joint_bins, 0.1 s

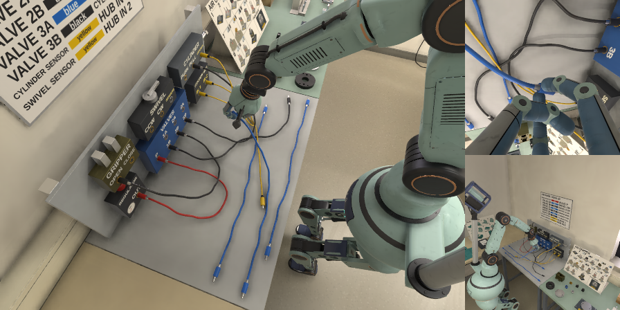R joints 5 11 114 -14 29 35, 474 -74 144, 28 -16 -95, 84 -44 32, 18, tips 0 28 101, 11 1 143, -11 1 143. Torso joints 216. Base. Camera 312 435 787, 17 -49 -86, -94 -34 1

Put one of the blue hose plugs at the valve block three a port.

130 134 119 140 128 102 5 128 128 128 128 128 128 128 128 128 128 128 128 128
